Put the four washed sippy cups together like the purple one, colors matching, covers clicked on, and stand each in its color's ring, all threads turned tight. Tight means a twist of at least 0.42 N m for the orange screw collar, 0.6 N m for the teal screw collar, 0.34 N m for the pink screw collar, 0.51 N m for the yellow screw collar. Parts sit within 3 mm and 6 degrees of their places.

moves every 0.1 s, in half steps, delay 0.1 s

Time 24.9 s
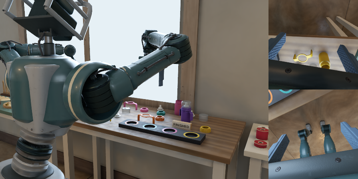C512 R519551520500600500574500432110e536508448 L413569567500600499426500567110e342513544

hold
R500494500 L500494500
R500482500e500482500 L500482500e500482500
R500468500e500468500 L500470500e500468500
R500468500e502464500 L500468500e500464500
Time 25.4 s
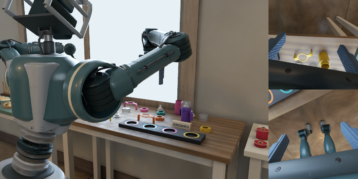C512 R519547520500600500574500432110e535504448 L413565567500600499426500567110e342509544

R500478500e502476500 L500478500e500476500
R500492500 L500492500
hold
hold
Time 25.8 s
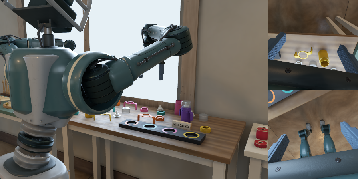C512 R519544520500600500574500432110e536501448 L413562567500600499426500567110e342506544

hold
hold
B503498502
B509492505
B517486508
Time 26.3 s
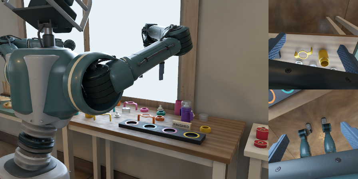C512 R520544520500600500574500433110e538501449 L414562567500600499425501566110e343507543

B524480512
B530475516
B535471518
B539469520
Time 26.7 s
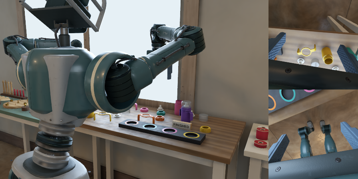C512 R533544527500600500577500436110e553501456 L425562569500600499422501563110e355507542

B541467521
B541467521
B541467521
B539469520
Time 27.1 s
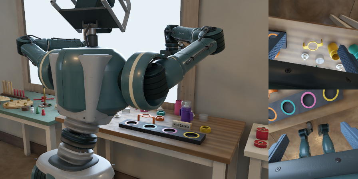C512 R551544538500600500581500441110e575501469 L440562573500600499418500558110e371507541

B535472518
B530476516
B523480513
B517486509
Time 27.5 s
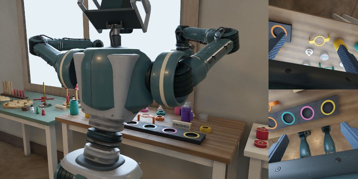C512 R563544547500600500584500445110e591501479 L450562577500600499416500554110e384506541

B510492505
hold
hold
hold
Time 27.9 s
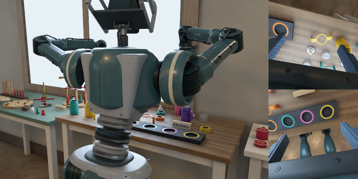C512 R565544549500600500584500446110e594501481 L452562577500600499415500553110e386506542

hold
hold
hold
L502500502
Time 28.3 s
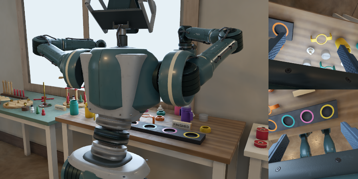C512 R565544549500600500584500446110e594501481 L452562577500600499415500553110e386506542

L504502506504502498500
L508504512506504494500
L511506518508506492500
L515506525512506490500e500502500
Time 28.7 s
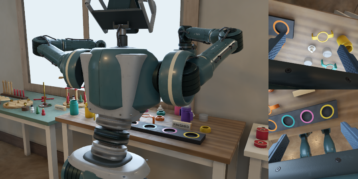C512 R565544549500600500584500446110e594501481 L454563580503600503417501555110e386507542

L521506529516508489500e496502498
L525504535519512487500e494506498
L526504539521514485500e496510500
L528502543525516483500e494512498
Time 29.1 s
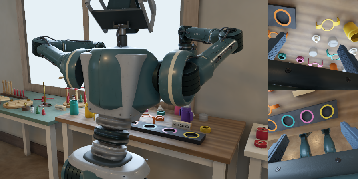C512 R565544549500600500584500446110e594501481 L459564587514598516422501562110e385508542

L532498547529518481500e494512498
L538492550533520481500e494514500
L540488550535522481500e494516500
L542482550537526481500e494518500
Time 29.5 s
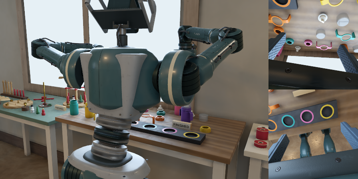C512 R565544549500600500584500446110e594501481 L467563598532588535432496573110e384511542

L544476546541528480500e490518496
L546470542545530480500e490518496
L549464536549532482500e492520498
L551458528551534482500e494522500
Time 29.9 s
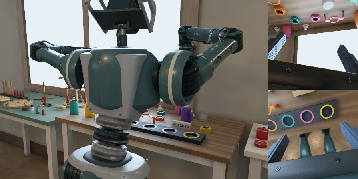C512 R565544549500600500584500446110e594501481 L477556607553567551449478583110e383514541

L551452518555536482500e492522498
L550446506557538482500e492522498
L548442492559540482500e492526498
L547442478561540482500e496524500
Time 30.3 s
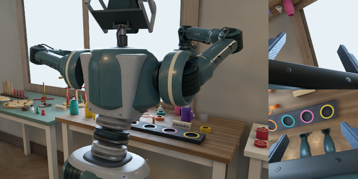C512 R565544549500600500584500446110e594501481 L487546609574540555466452581110e382517541

L535436475571538487500e494526498
L510424492590532498500
L492422504606524508500
L486434497609520516500
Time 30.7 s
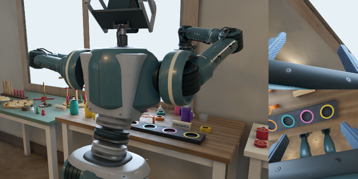C512 R565544549500600500584500446110e594501481 L492531606589504545481413545110e380523540

L486450487609520520500e494522496
L489466480609518524500e496528500
L491488474605518526500e498524502
L491508472605520530500e502520506
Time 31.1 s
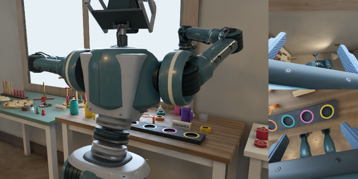C512 R565544549500600500584500446110e594501481 L489522602597488523499410457110e379528540

L491528472603522532500
L491544476597524534500e504524508
L489560480593524538500e506520510
Re498500500 L485572485588528540500e508514510
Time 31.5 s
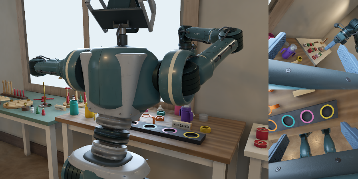C512 R565544549500600500584500446110e594501481 L487531596600504500502465407110e381533541

L478580493582530541500
L468588501584534545500
L462590508574534547500e511508516
L455586514564534547500e513506517
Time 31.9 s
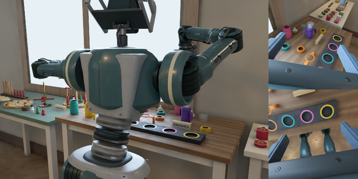C512 R565544549500600500584500446110e594501481 L481547596594534489483515403110e382536543

L449580520558534546500e513504517
L443574526550534548500e513502517
L437564530544534548500e513498517
L433556531538532546500e513500515
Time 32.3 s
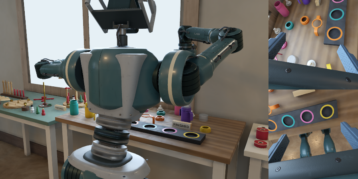C512 R565544549500600500584500446110e594501481 L468565602569572488444542428110e386536548

L431546531532530545500e512500512
L431536529526528545500e513498515
L433524529520524541500e512494512
L433518527516522539500e510494510
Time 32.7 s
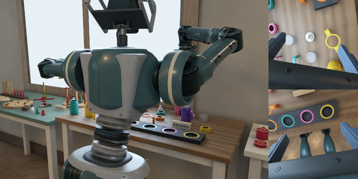C512 R565544549500600500584500446110e594501481 L452574608540592494418532452110e389536550

L437512524515518537500e508494508
L443506522511516532500e508494508
L449500518507514528500
L455498514505512526500
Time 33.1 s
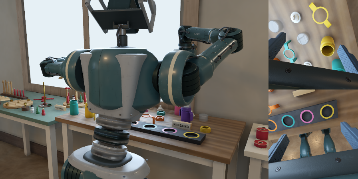C512 R565544549500600500584500446110e594501481 L439575613516599498407514466110e391534552

L461496512503510522500
L470496511503506516500
L476496507504504512500
L484496503502504510500
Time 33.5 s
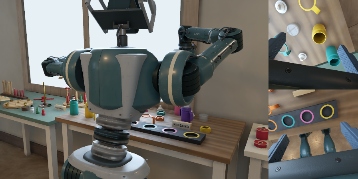C512 R565544549500600500584500446110e593501481 L433574615503600500404503471110e392534553

L492498502
hold
hold
R500500500500500500472 L498508504500492500500
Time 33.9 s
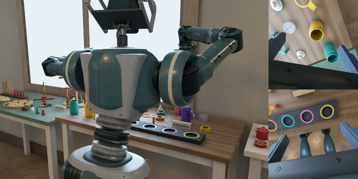C512 R565544549500600500584500446110e593501481 L431574616500600500404500472110e392534554

L496516508500484500500
L493526514500474500500
L489534520500464500472
L487542524500460498500
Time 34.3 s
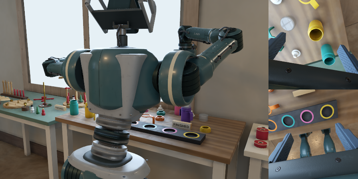C512 R565544549500600500584500446082e593501481 L430579619500600500411500454110e393535554

L487548522500462498500
L491548516500472500500e506502506
L496542510500484500500
L498524506
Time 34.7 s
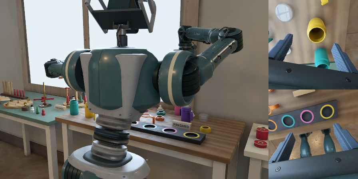C512 R565544549500600500584500446082e593501481 L428589622500600500423500436082e394536555

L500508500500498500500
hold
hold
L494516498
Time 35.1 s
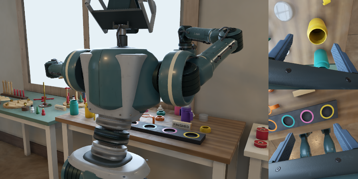C512 R565544549500600500584500446082e593501481 L428590622500600500424500435082e394537555

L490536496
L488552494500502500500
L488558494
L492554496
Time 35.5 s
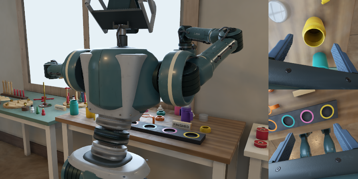C512 R565544549500600500584500446082e593501481 L425601621500600500423500436082e393539554

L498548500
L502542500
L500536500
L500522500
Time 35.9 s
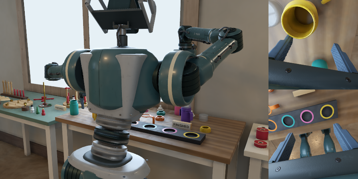C512 R565544549500600500584500446082e593501481 L425610621500600500423500436082e394541554

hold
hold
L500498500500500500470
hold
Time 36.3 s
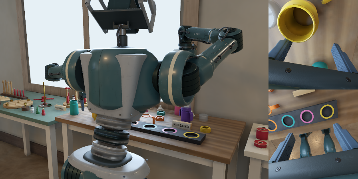C512 R565544549500600500584500446082e593501481 L425611621500600500423500436077e394541554

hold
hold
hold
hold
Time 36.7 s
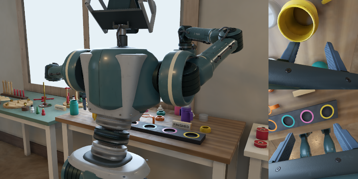C512 R565544549500600500584500446082e593501481 L425611621500600500423500436052e394541554

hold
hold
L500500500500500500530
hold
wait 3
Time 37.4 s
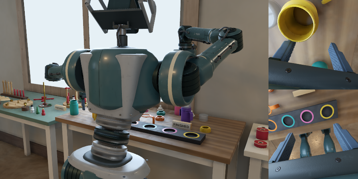C512 R565544549500600500584500446082e593501481 L425611621500600500423500436078e394541554

hold
L500492500
L500476500
L500452500
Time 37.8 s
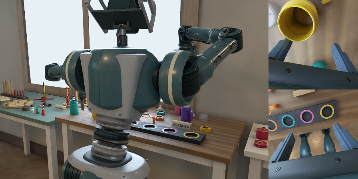C512 R565544549500600500584500446082e593501481 L425610621500600500423500436082e393541554

L500430500500498500500
L500434500500488500500
L502460500500476500500
L502484500500472500500
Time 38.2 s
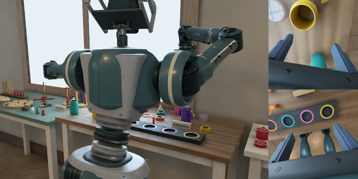C512 R565544549500600500584500446082e593501481 L425597621500600500427500431082e392538554

L502496502500478500500
L500500500500486500500
hold
hold
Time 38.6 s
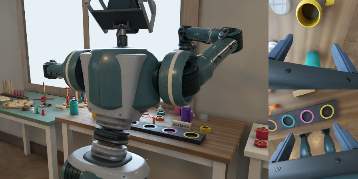C512 R565544549500600500584500446082e593501481 L425596621500600500438500421082e392538554

hold
L512496498500494500500
L526490495500488500500
L542484490500482500500
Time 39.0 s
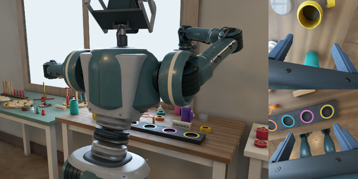C512 R565544549500600500584500446082e593501481 L428595620500600500442500419082e393538554

L549480488500476500500
L542482490500478500500
L530488493500484498500
L516494497
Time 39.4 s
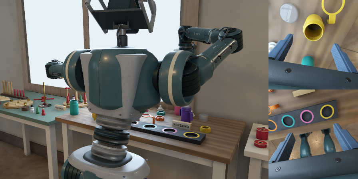C512 R565544549500600500584500446082e593501481 L437591618500600501455500411082e395538556

hold
hold
L500500500
L500504500
L500520500
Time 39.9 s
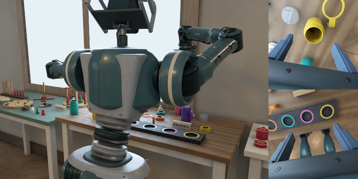C512 R565544549500600500584500446082e593501481 L438591618500600501456501410082e395538556

L498542500
L498566500
L500578500498500500500
L500570500
